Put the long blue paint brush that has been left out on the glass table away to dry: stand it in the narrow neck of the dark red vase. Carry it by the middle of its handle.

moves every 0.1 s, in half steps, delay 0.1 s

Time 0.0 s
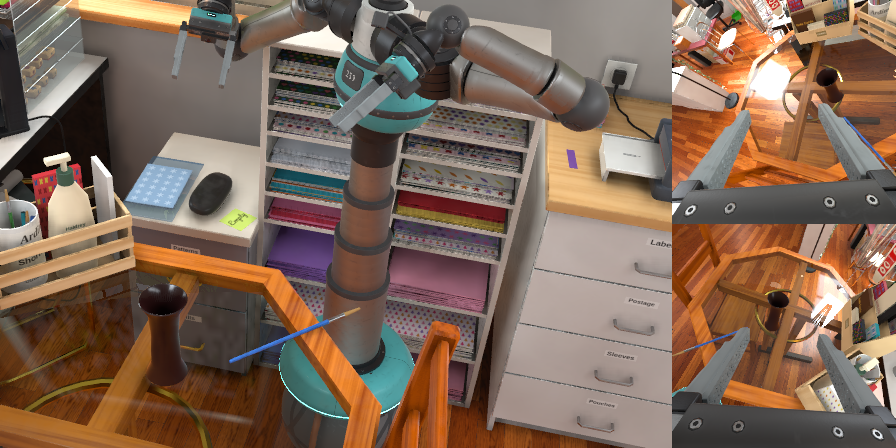C537 R451701625490558419401487503080e460719715 L516676550430561463488541590080e620667568

hold
L490508497504502499500
L475520492510508497500
L458540486518514499500
L444558482527518498500
L438572479531520498500
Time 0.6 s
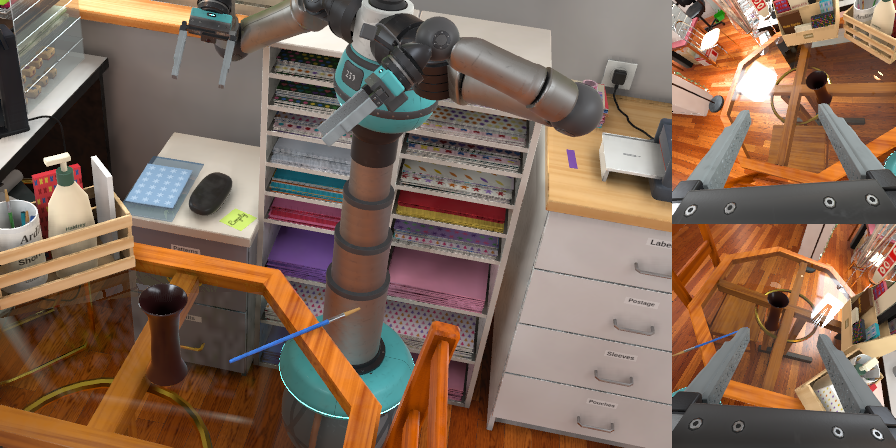C537 R451701626490558419401487503080e460719715 L508684547428566478498529596080e614669562

L438580479530522500500
L444588482530520502500
L448592483528518504500
L454596485527516506500
L458598486525514506500
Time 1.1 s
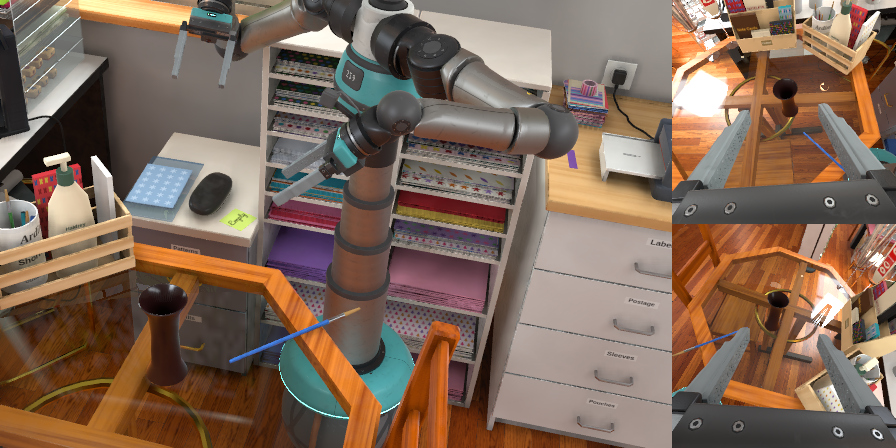C537 R451701625490558419401487503080e460719715 L493708543426566511515501599080e602675552

L463600491523510507500
L466602495521506509500
L470600500517504508500
L471602506517502510500
L474602514517498510500
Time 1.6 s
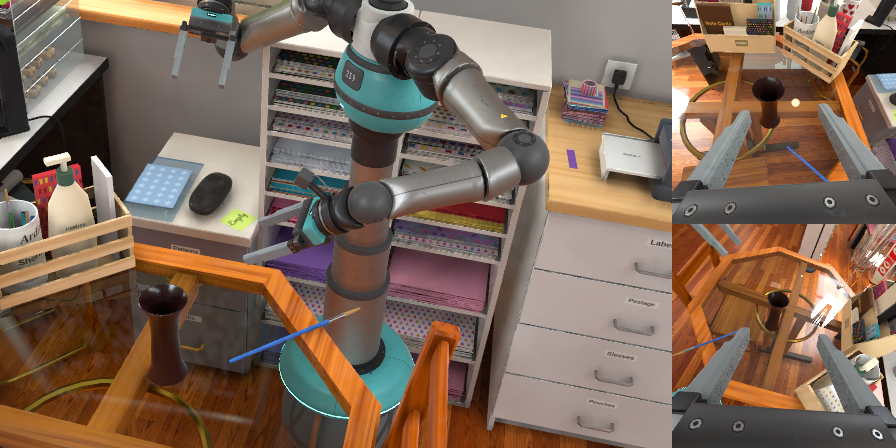C537 R451701625490558419401487503080e460719715 L484735542422556528522483596080e592686547

L477604521515494510500
L482600530511490508500
L487600537509486505500
L494596542506482503500
L503596547504478499500
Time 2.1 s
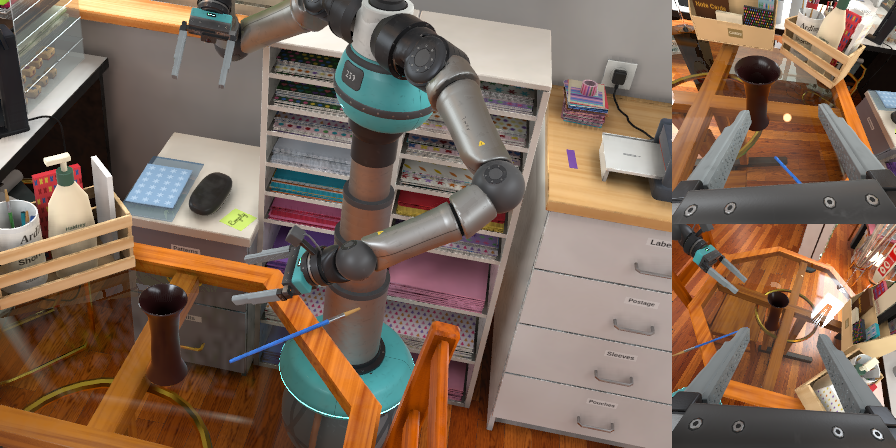C537 R451701625490558419401487503080e460719715 L479763550416548525513473595080e587702549

L515592551503474494500
L527590554499472490500
L537580556494470487500
L545568555490468486500e524536532
L554550550488466486500e528534534
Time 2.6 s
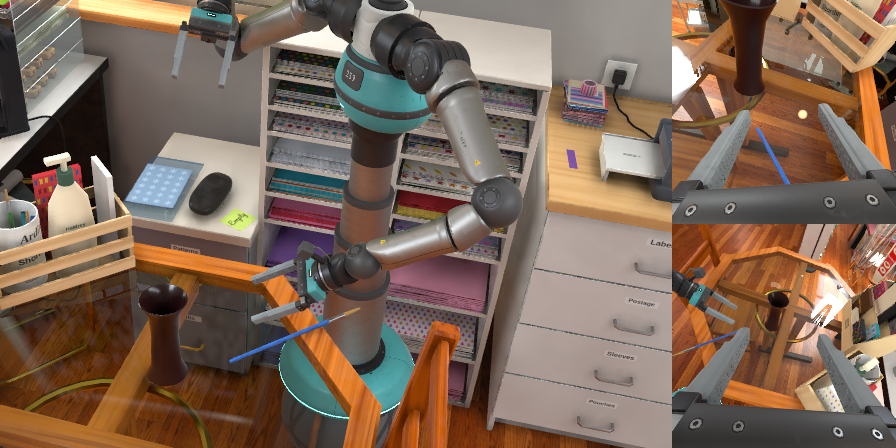C537 R451701625490558419401487503080e460719715 L487786565417556501485476596080e591713557

L558532545488466486500e526528532
L559518539486466486500
L561508537486468484500
L560500533488470484500
L554500530490476484500
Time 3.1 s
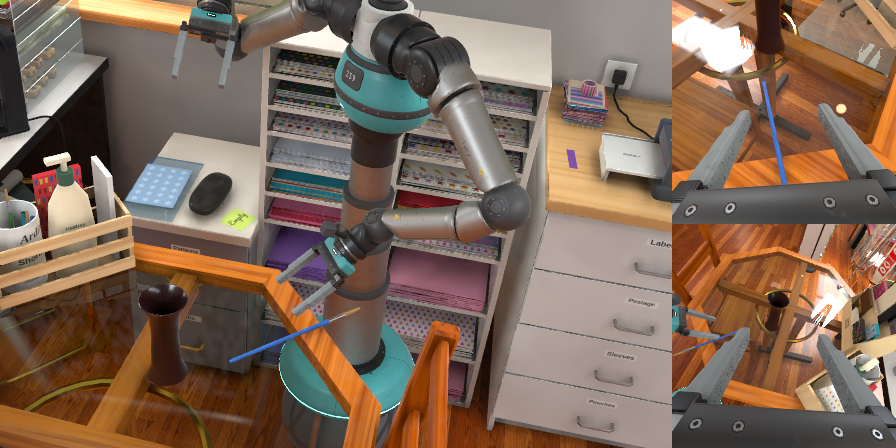C537 R451701625490558419401487503080e460719715 L504790576430565470454491588080e598720565

L545500525492482485500
L534500519494488487500
L520502513497492492500
L507502505
hold
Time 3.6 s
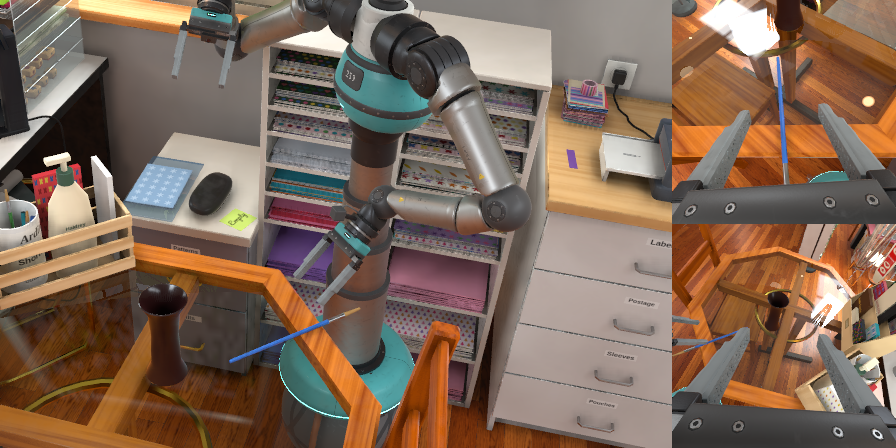C537 R451701625490558419401487503080e460719715 L512790581440570460445500583080e599723569

hold
L489514490497500504460
L479530479495500505460
L470544471495500507461
L464554469495500509500
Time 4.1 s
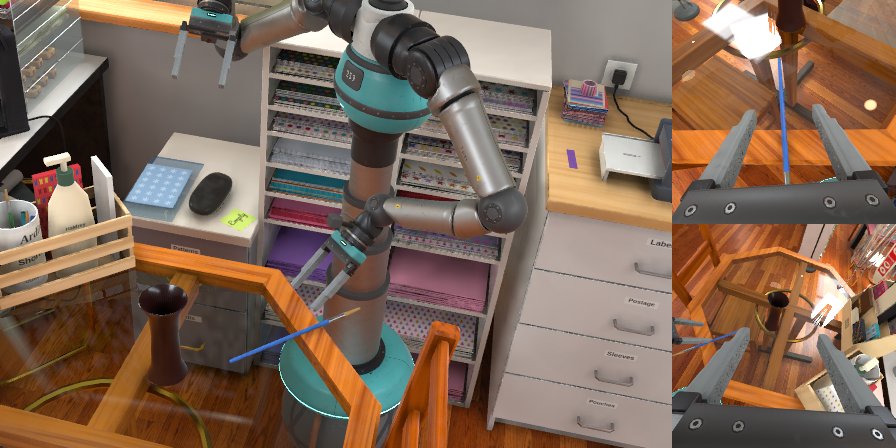C537 R451701625490558419401487503080e460719715 L508796577438566458444500583057e597727571

L468562471492500511500
L473564474492500513500
L480560483495500509500
L487550490497500506500
L495538495
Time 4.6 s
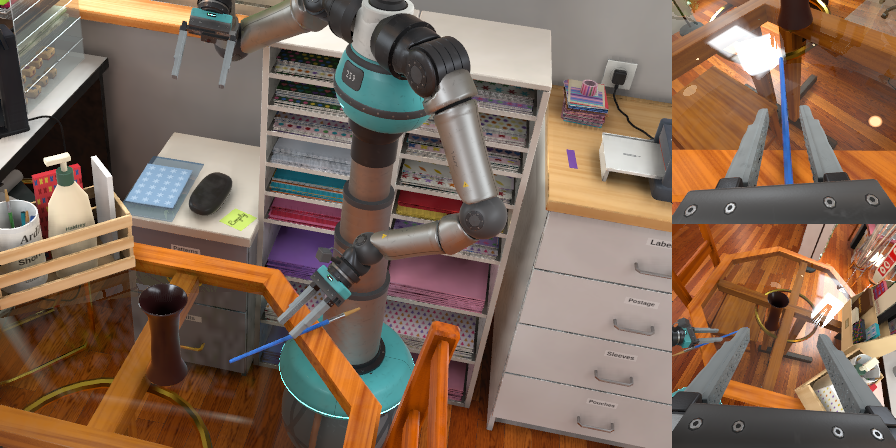C537 R451701625490558419401487503080e460719715 L501812571432557455444500583036e590736578

L500528498
L500514500
hold
hold
hold
L500500500498500500464
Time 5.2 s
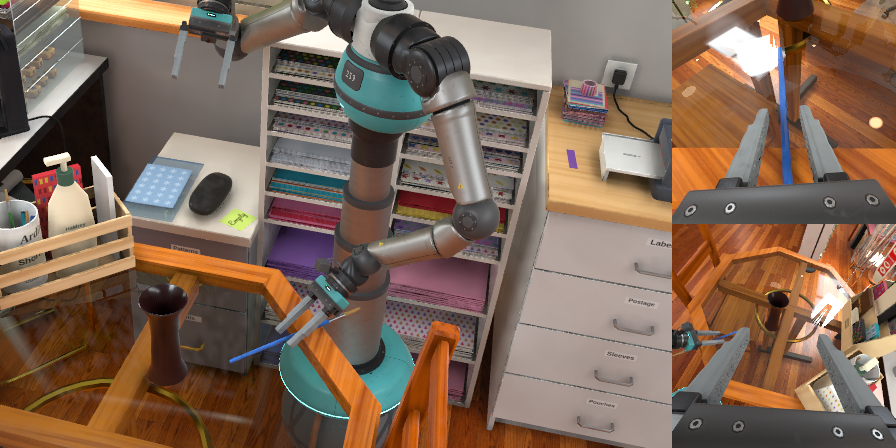C537 R451701625490558419401487503080e460719715 L501816571432557455444500583036e589737580

hold
hold
hold
hold
hold
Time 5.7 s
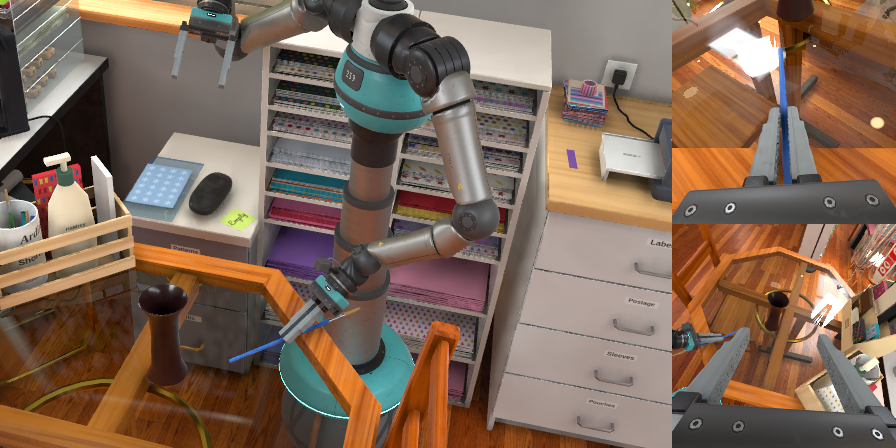C537 R451701625490558419401487503080e460719715 L501816571432557454444500583008e589738580

L495494495504498503500
L485482490507492505500
L472466482511484508500
L461450478516476512500
L455442474520472515500
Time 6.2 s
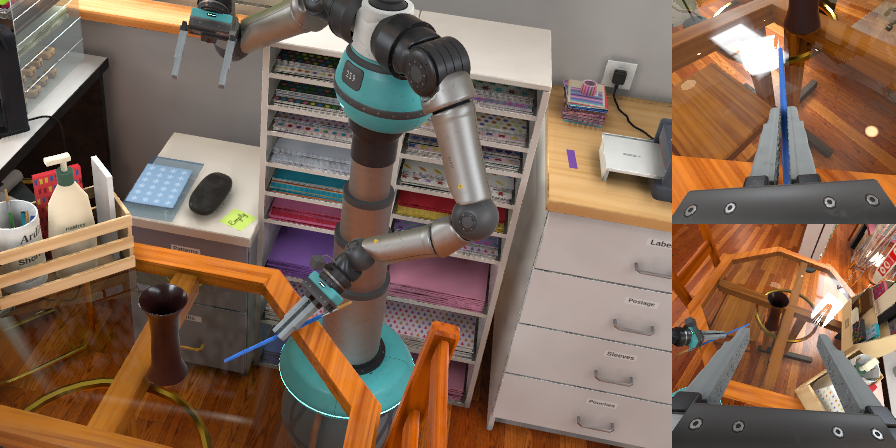C537 R451701625490558419401487503080e460719715 L495809567434557451436490576008e588737579

L455440474520470515500
L455440474520472513500
L455438474522472513500
L455438474522472513500
L457438476522472513500
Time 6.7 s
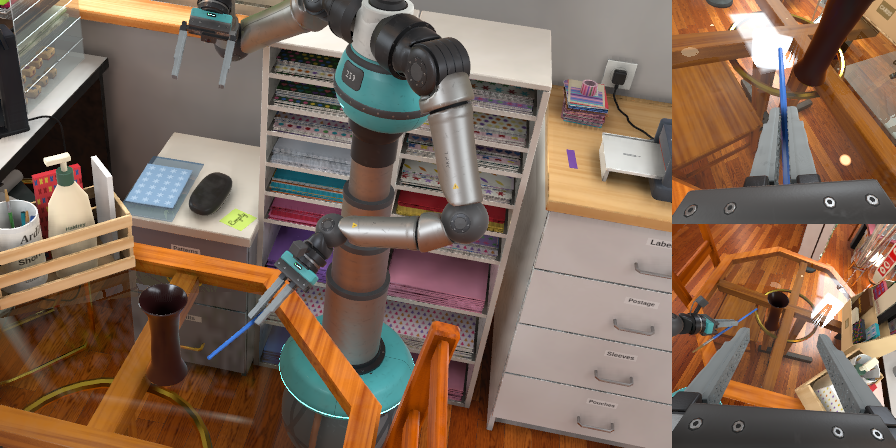C537 R451701625490558419401487503080e460719715 L483793560440560446421467552008e581738577

L457436476522472513500
L459436476523472511500
L461436474523472511500
L463436477525474512500
L463434479525474512500
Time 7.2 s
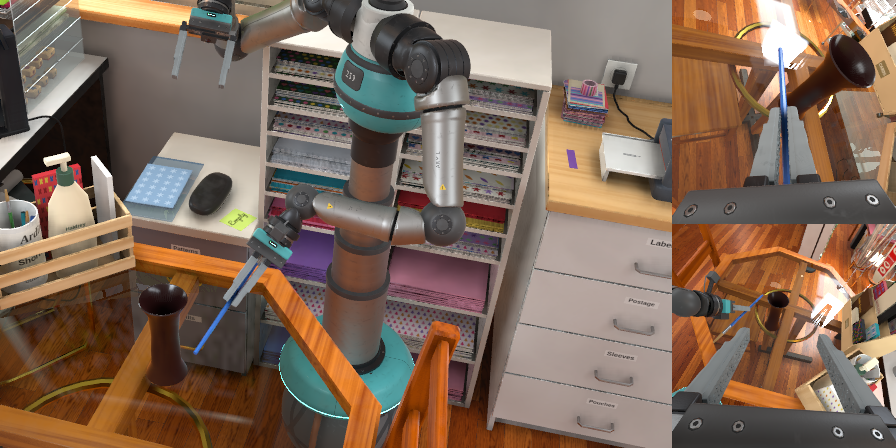C537 R451701625490558419401487503080e460719715 L472775554447566446416450521008e570739575

L465434479525474510500
L467436479527474510500
L471436480527474510500
L472438482527474510500
L474440484527476510500
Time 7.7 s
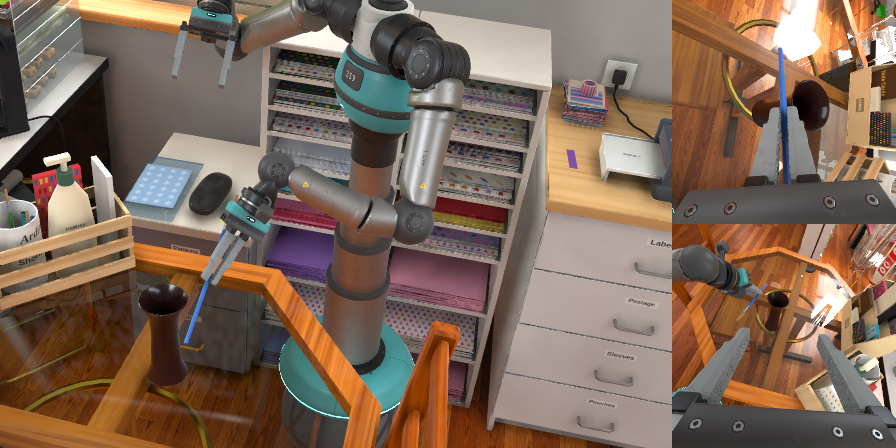C537 R451701625490558419401487503080e460719715 L463758548454574451420441486008e553738574

L476444486527476510500
L477448489529476508500
L477452489529476508500
L479456489529478506500
L483460492529478506500
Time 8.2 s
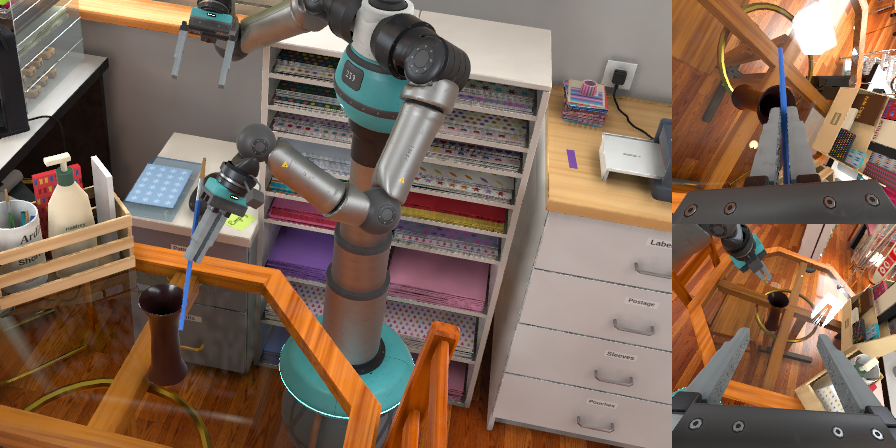C537 R451701625490558419401487503080e460719715 L457744545458583463431444454008e538732573

L485462494529478506500
L484468496531478506500
L484472496531480506500
L486476498532480504500
L488480498532480504500
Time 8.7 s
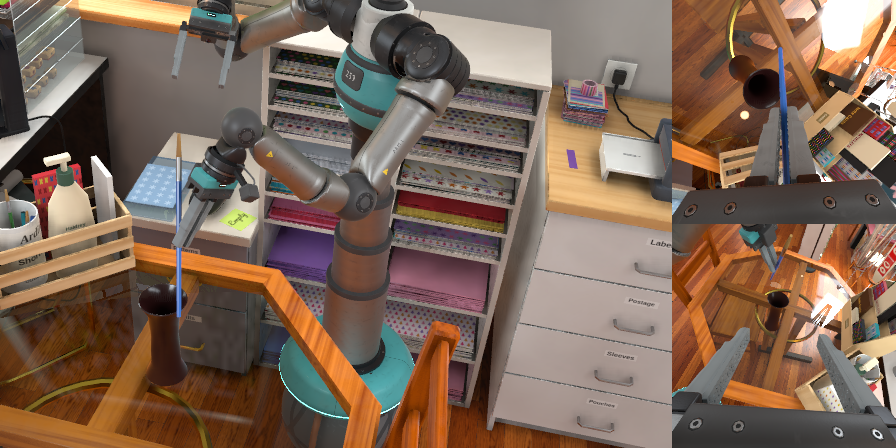C537 R451701625490558419401487503080e460719715 L453735543459589480446459426008e526724573

L488484498532480504500
L488488498532480502500
L490488501532480502500
L490490503532480502500
L490492503530482502500
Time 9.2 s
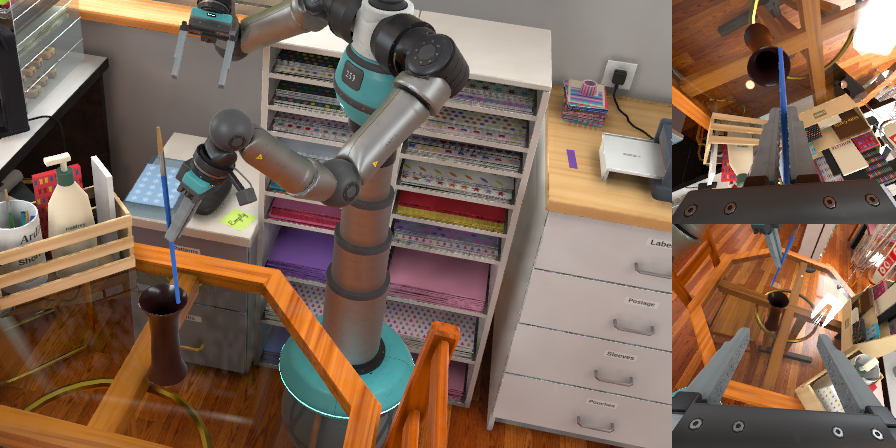C537 R451701625490558419401487503080e460719715 L450731543458591500463483409008e519718573

L492494501524484501500
L492494501520488503500
L494496501516492502500
L498498500510494501500
hold
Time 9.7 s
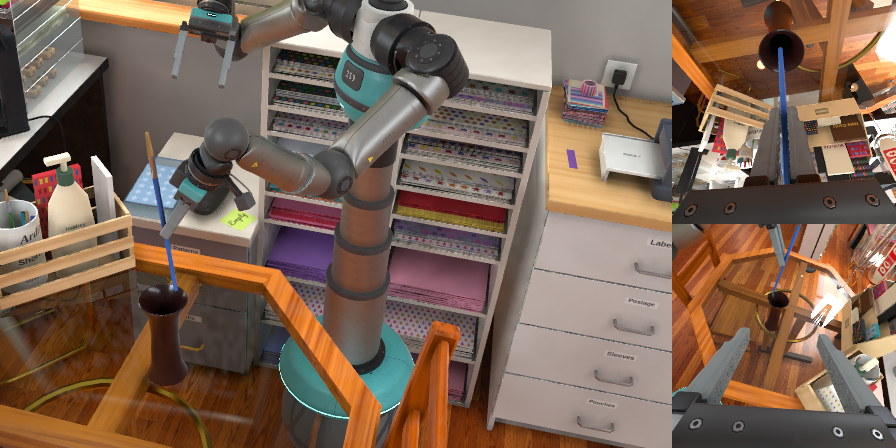C537 R451701625490558419401487503080e460719715 L448730544456589512473499404008e517714573

L500500500
hold
hold
L488516500
L477534503
L477560503
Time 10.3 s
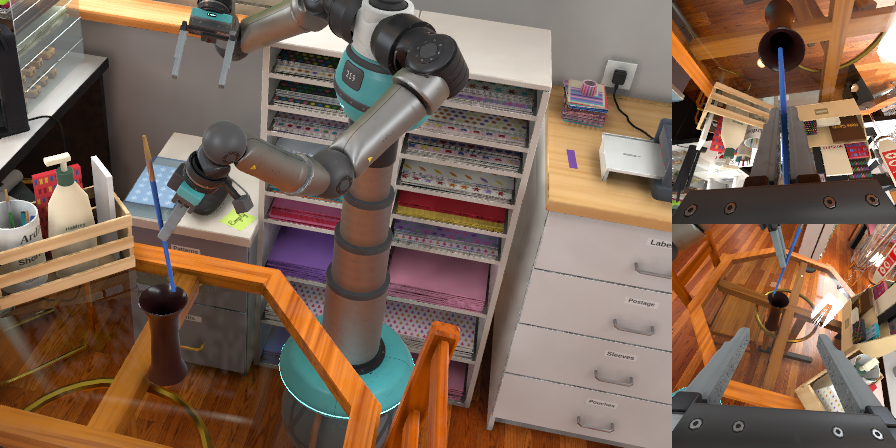C537 R451701625490558419401487503080e460719715 L445734544456589512473500404008e516715574

L484582502
L492592501500500500500
L498594500
L500594500e512528518
L502590498
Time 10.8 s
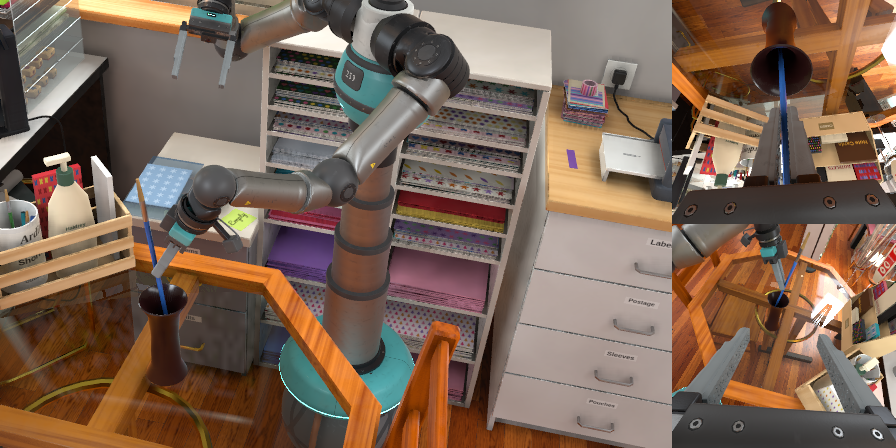C537 R451701625490558419401487503080e460719715 L443758544457589512473500404008e520722578

L502580498
L502568498
L502554500
L502540500
L502530500
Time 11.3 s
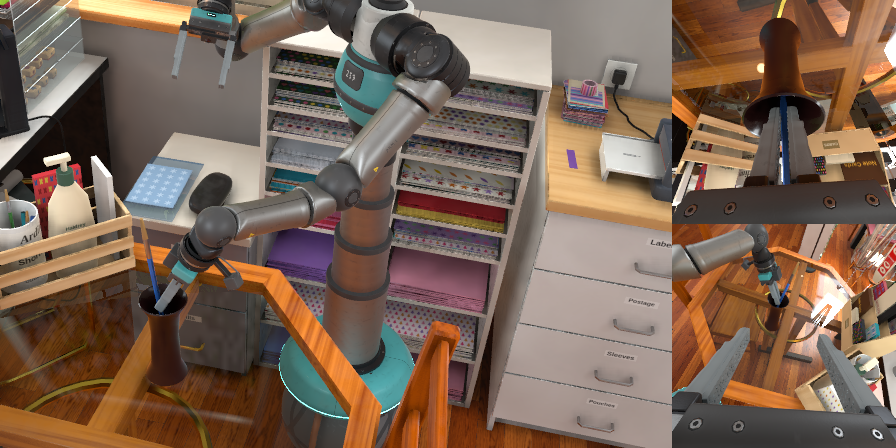C537 R451701625490558419401487503080e460719715 L443775544456589512473500404008e522725579

L500520500
L500510500
hold
hold
hold
L500500500500500498510
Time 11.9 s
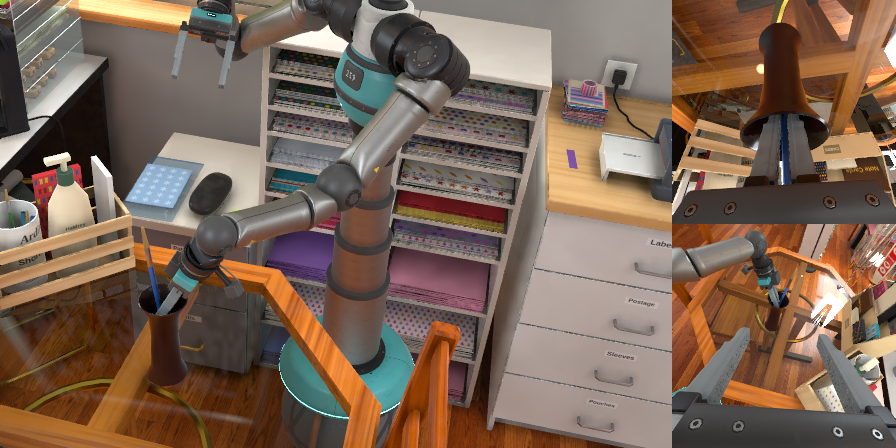C537 R451701625490558419401487503080e460719715 L444778544456589512473500404008e522726579

L500500500500500498507
hold
hold
L502492498
L508478497
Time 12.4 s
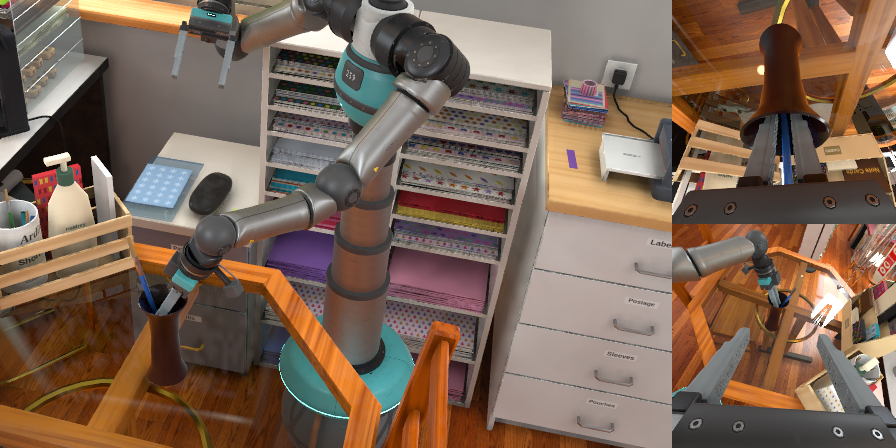C537 R451701625490558419401487503080e460719715 L444778544457590512473500404015e522725579

L519462495500500502500
L527448492501500504500
L536438489503500510540
L544434488505500519540
L555436485509500525540
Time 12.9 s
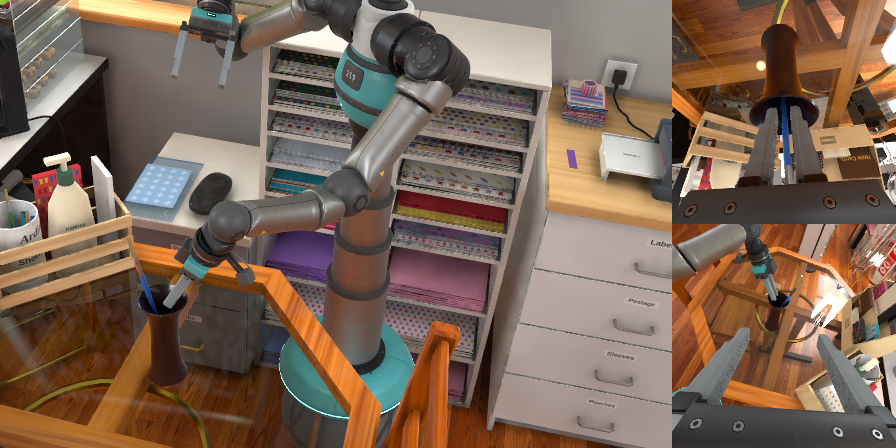C537 R451701625490558419401487503080e460719715 L451765542452587513474499404021e529730578

L563442483508500527540
L561454482507500525540
L553468485507500521537e532520504
L538482489504500513500
hold
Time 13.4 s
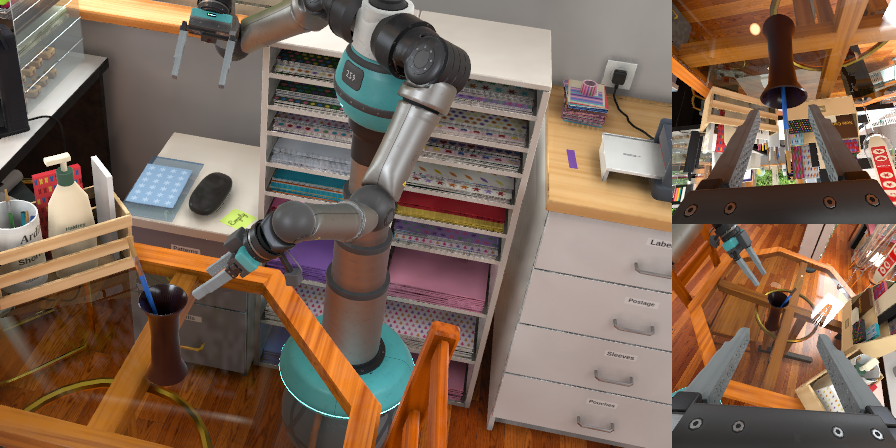C537 R451701625490558419401487503080e460719715 L466752538434573517474500403066e539737579

L502498498
hold
hold
hold
hold
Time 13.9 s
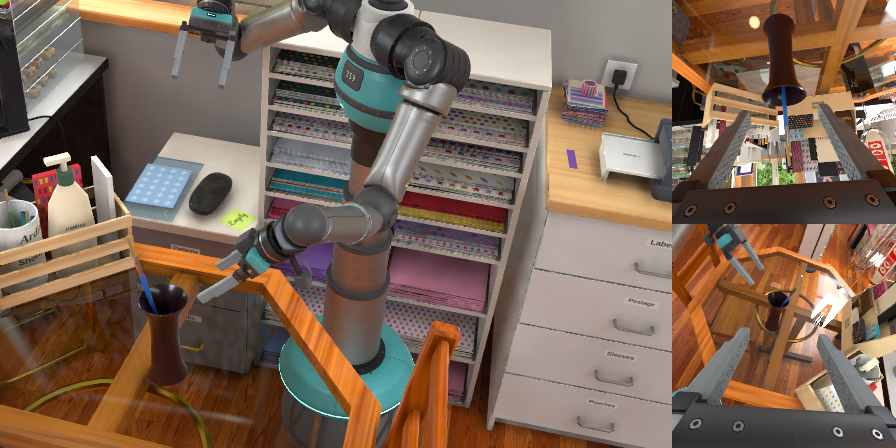C537 R451701625490558419401487503080e460719715 L467752537433572518474499403080e540737579

hold
hold
hold
hold
hold
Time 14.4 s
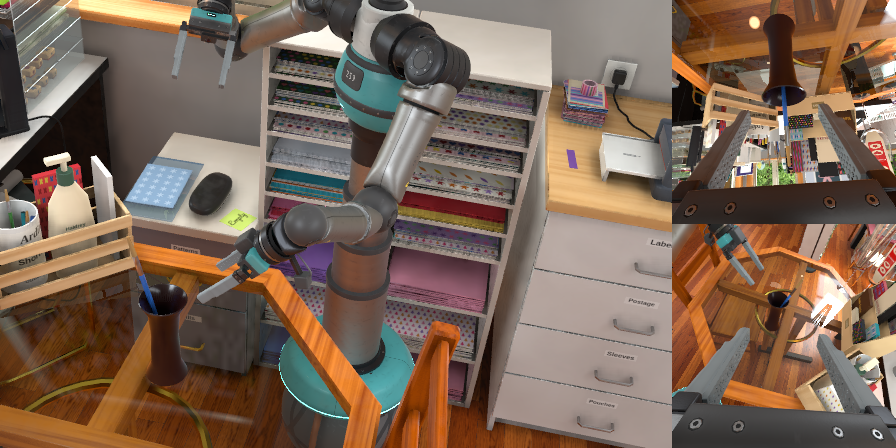C537 R451701625490558419401487503080e460719715 L467752537433573518474499403080e539737579

done
